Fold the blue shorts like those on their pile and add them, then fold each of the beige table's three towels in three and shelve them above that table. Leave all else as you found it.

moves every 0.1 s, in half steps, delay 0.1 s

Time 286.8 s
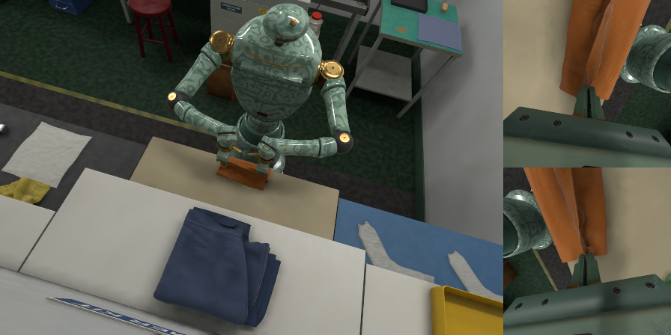C562 R498785406498600496473496404002e444739454 L540784394499600495527505596003e612722401

R506540517506500499500 L504540517506500499500
R503534512 L503534512504502499500
R502528508502500500500 L502528508
R501518504502500500500 L501518504502500500500
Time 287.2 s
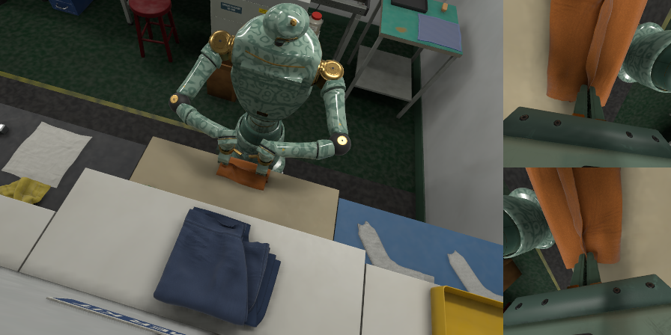C562 R499793409499600500473499404002e446745457 L541793397500600499527501596003e613727402

R500510502 L500510502
hold
hold
L500498502
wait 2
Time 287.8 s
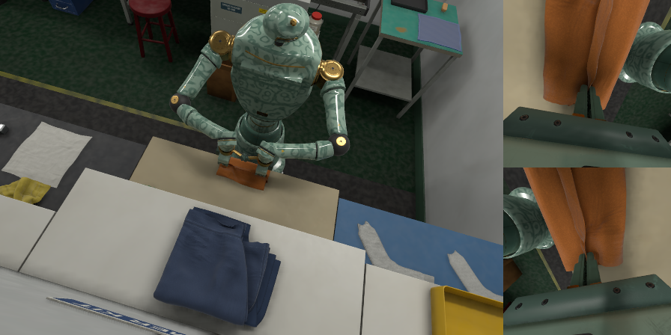C562 R499795409500600500473500404002e446747458 L541795398500600500527500596003e612729402

L500502500
hold
R500502502 L500502502
L500502502
hold
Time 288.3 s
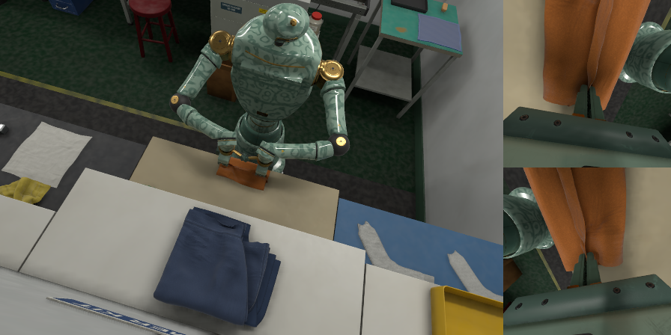C562 R499795409499600500473500404002e446747458 L541795397500600500527500596003e612729402

L500502500
L500504500
hold
hold
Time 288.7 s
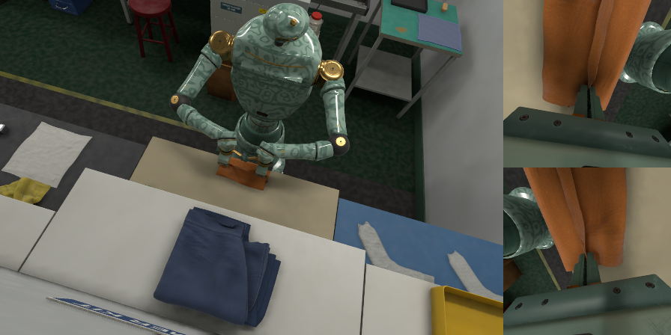C562 R499795409499600500473500404002e446747458 L541796397500600500527500596003e612730403

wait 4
L500502500
hold
L500502502
R500502500 L500502502
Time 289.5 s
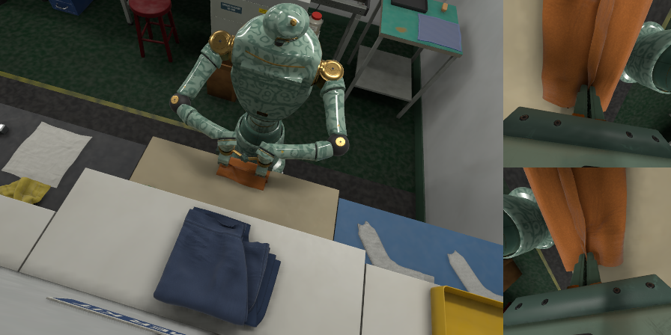C562 R499795409499600500473500404002e446747458 L541796397500600500527500596002e612730403

hold
L500502502
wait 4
R502502501
hold
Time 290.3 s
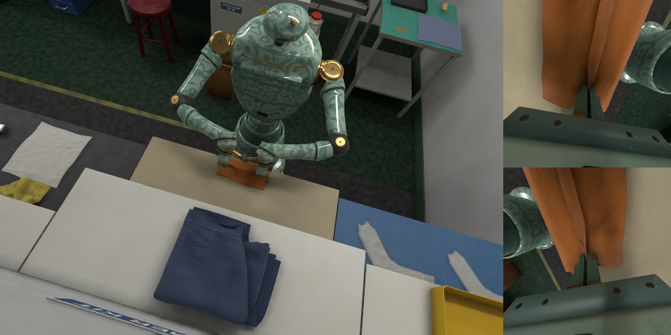C562 R499795409500600500473500404002e446747458 L541796397500600500527500596003e612730403

R500500500
hold
R500500500
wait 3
R500502500
hold
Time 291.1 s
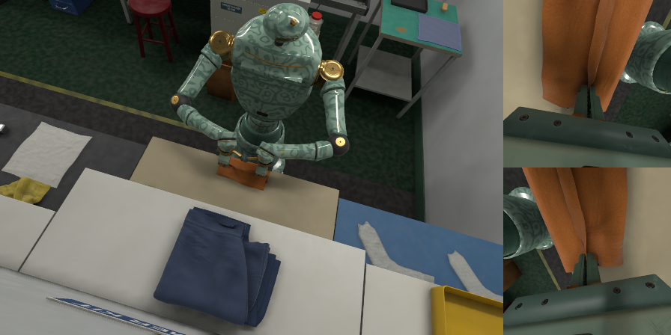C562 R499796409500600500473500404002e446747458 L541796397500600500527500596003e612730403

R500500502
R500500502
hold
hold
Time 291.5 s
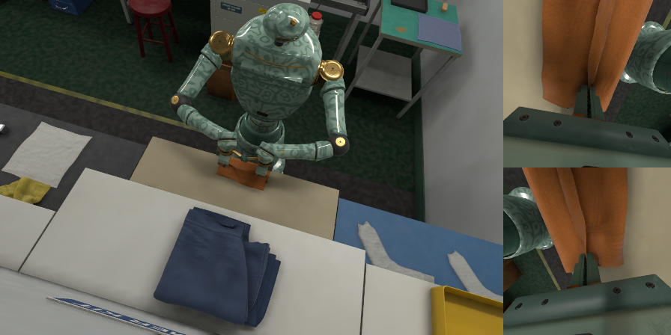C562 R499796409499600500473500404002e446747458 L541796397500600500527500596003e612730403

hold
R500500502 L501502504
R501502506 L502502508
R502502510 L505502511
R503500512 L505502513
R503500512 L503502514
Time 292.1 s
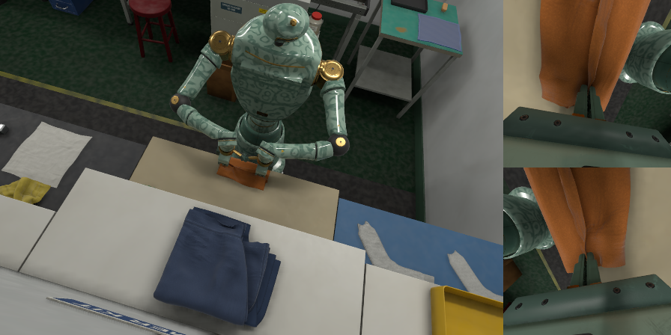C562 R499796410500600500473500404002e446748458 L541796398500600499527501596003e613730403

R503500512 L503502514
R503502512 L503502514
R505502511 L503502512
R505500511 L503502512
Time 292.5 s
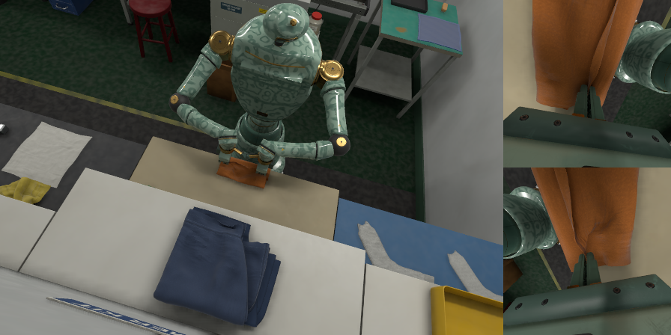C562 R499796413500600500473500404002e445748459 L542796400500600499527501596003e613730403

R503500512 L503502514
R502500508 L503502512
R501500504
R500500502
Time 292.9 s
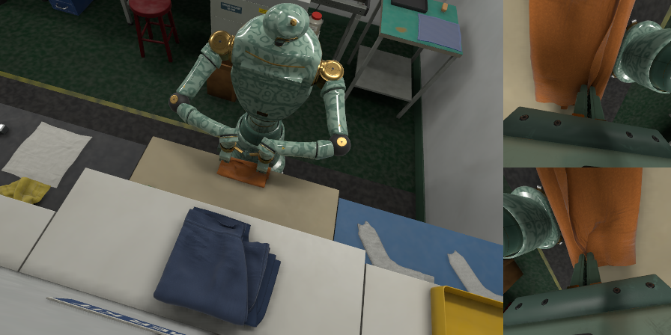C562 R500797414500600500473500404002e445748460 L542796402500600499527501596003e614730403

hold
hold
R502490501494500500500 L503492505497500503500
R502484501490500501500 L503484505493500504500
R500486502492500502500 L503486503
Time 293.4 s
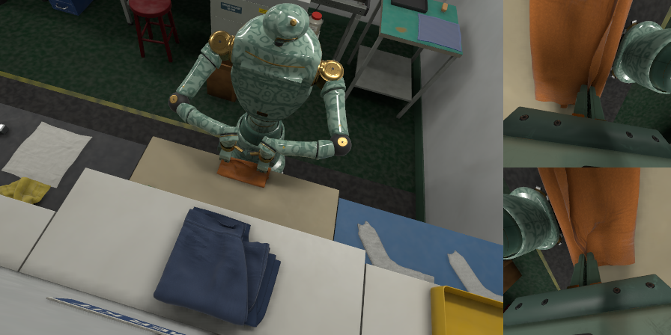C562 R500795415500600497473497404002e444748460 L543795403499600498527503596003e614730403

L500494502498500500500
hold
hold
hold
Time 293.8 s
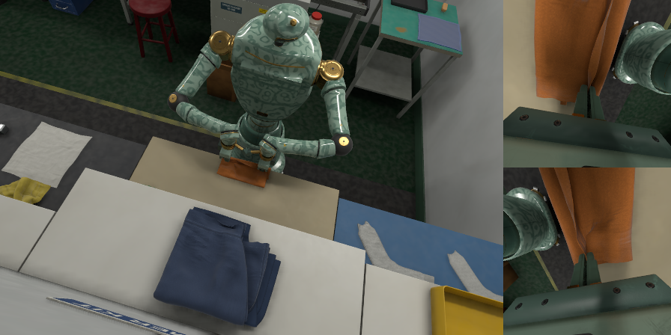C562 R500794415499600495473495404002e444747460 L543794403498600496527504596003e615729403

R502500500 L500500500
R500502500 L500502500
Re504498509 Le500496506
Re508492515 Le499492511
R502500501e512488515 Le498488515
